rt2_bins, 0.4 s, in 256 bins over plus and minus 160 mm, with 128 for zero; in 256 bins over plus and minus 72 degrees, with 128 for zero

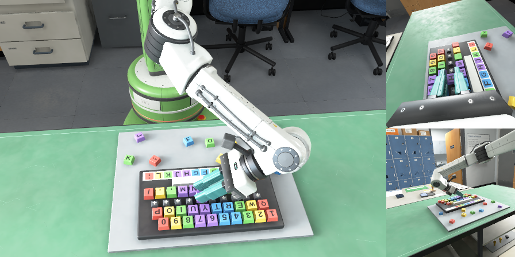R 878 -96 74, -14 -79 -60, -98 17 0, 21. Base. Camera 1290 -223 722, -67 18 -72, 26 97 0

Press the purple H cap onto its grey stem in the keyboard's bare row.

0 128 128 122 128 128 128 159 128 128 128
